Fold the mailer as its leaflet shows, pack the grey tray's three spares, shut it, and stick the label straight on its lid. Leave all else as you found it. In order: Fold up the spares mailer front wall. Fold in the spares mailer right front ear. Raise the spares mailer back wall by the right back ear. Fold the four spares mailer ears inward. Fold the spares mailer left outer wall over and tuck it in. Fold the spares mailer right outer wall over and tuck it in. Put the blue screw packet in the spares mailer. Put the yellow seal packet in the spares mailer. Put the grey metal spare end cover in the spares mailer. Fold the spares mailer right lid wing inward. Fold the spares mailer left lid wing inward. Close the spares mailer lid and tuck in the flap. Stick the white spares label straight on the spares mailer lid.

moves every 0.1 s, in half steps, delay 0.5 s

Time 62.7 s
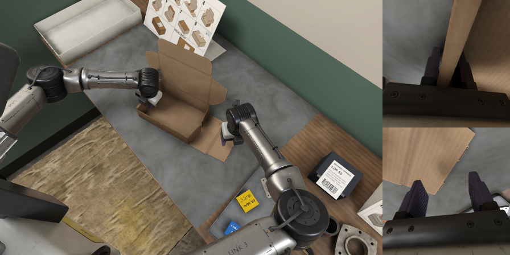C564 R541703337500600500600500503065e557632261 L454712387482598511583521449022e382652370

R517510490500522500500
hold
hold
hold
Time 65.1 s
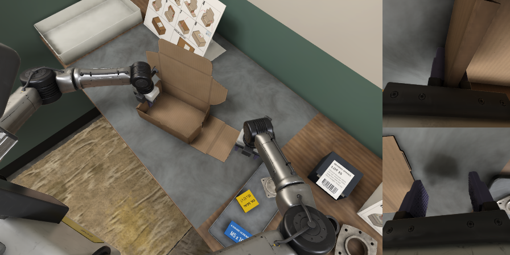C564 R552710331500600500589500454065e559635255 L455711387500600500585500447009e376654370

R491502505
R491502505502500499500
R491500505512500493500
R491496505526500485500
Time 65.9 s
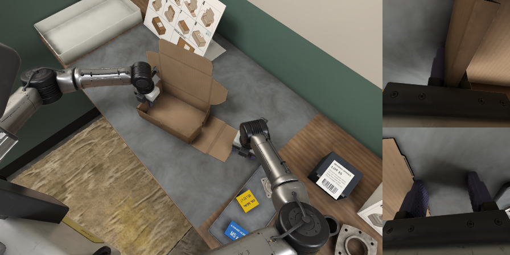C564 R550715332501600501589499454063e559637256 L456711387500600500585500447009e377654369

R485492502518512522500
R483490503518504529500
R483486506519500531500
R482482509520500530500
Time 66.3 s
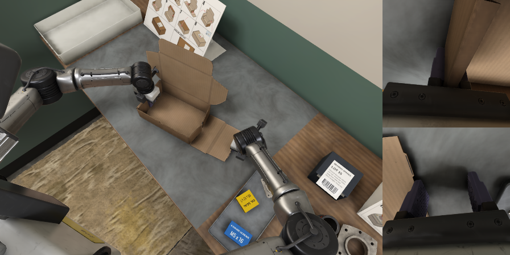C564 R550714332514597522587499451063e561636249 L456711387500600500585500448009e377654370

R478476511520500530500
R475472513522502529500
R472470515521504532500
R468468517521504534500
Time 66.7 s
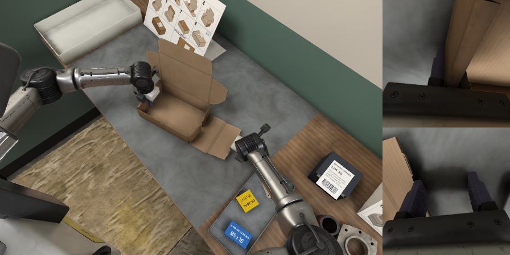C564 R548711333499594534581520446063e562637242 L455711387499600500585501448009e376654370

R462466518519502535500
R459462520517502532500e500504496
R456460524506498522500
R455458527498492513500
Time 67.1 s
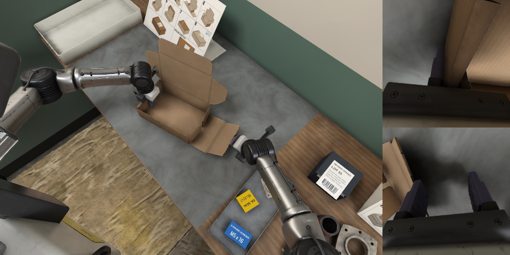C564 R545707334483587546575541449064e563638237 L455711387499600500585501448009e377654369

R452462529491486505500
R452468529488482503500
R450472530481480500500
R450476530477480497500
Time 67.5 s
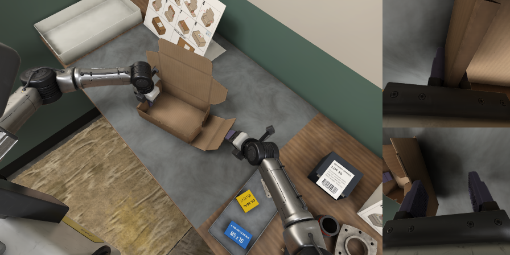C564 R536698339464575556562564454064e563639236 L455711387500600500585500447009e377654369

R450480533474482492500e479474582
R451484532474486488500e474472585
R450490530478492483500e473468579
R449498528482496478500
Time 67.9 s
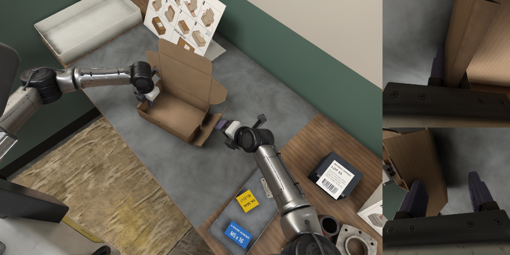C564 R527692345456577547564563456065e561638246 L455711387500600500585500447009e377654369

R453510526484498473500
R458522523484500473500
R461536521487500478500
R465546519490500483500
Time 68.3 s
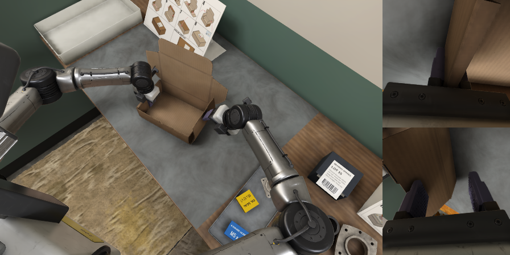C564 R517687352457586527573551454065e557632263 L455711387500600500585500448009e377654369

R473550514488500479500
R484550508485500474500
R496552500482500471500
R504552495482500471500
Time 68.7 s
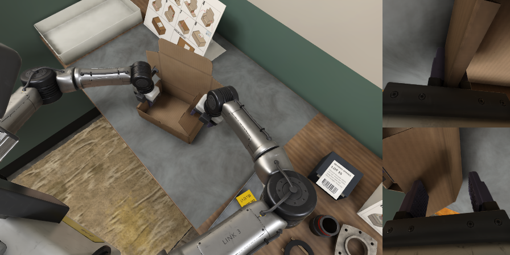C564 R507691358475596515581529450064e549629277 L455711387500600500585500448009e377655370

R506534494489500481500
hold
hold
hold
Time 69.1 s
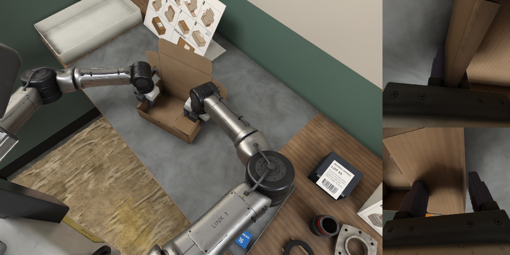C564 R503701360492600505585510448065e541630288 L455711387500600500585500448009e377655370

R502512492498500497460e496496505
R504520488496500493460
R504524484494500490460
R508522481492500491460
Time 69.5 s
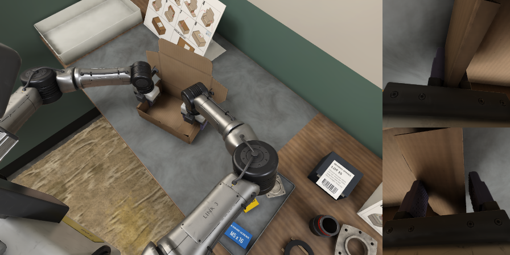C564 R503705360500600500585500447065e538631291 L455711387500600500585500448009e377655370

R510518482494500494460
R513512487497500495460
R510508489499500498490
R511508491501500502490
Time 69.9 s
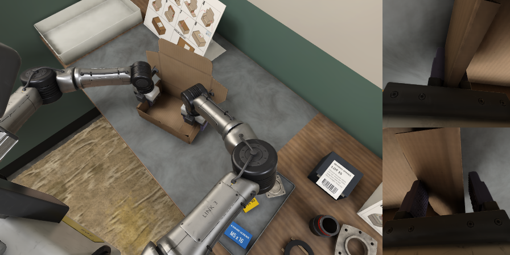C564 R504707359503600499585497447056e537631292 L456711387500600500585500447009e377655369

R508508490501500502490
R505510492502500503490
R501506497502500503475
R502504496501500502500
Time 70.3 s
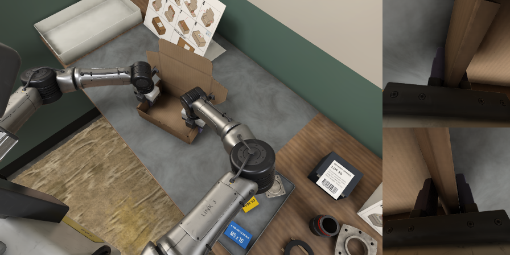C564 R505710357505600497585494447026e538632291 L456711387500600500585500447009e377655369

hold
hold
R499500498500500500500 L499500498
hold
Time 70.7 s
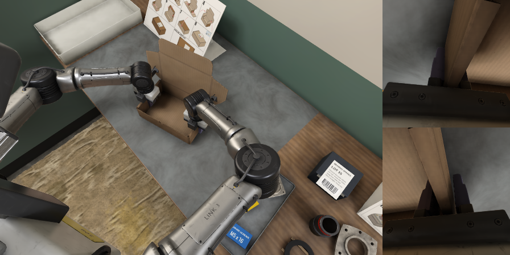C564 R506710356500600500585500447017e540633288 L456711387500600500585500447009e377655369

hold
hold
hold
R500502500499500498511 L500502500500500500531
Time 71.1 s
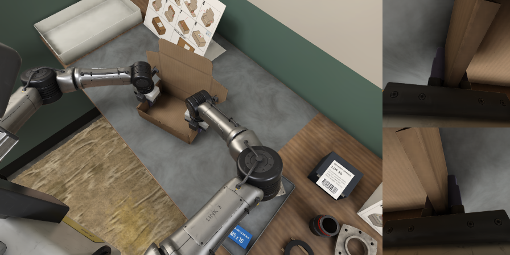C564 R507710356500600500585500447009e540633288 L456711387500600500585500447009e377655370

R502502499494500490500
R505502497489500481500 L500504500
R507502496485500474500 L500502500
R505500497486500476500
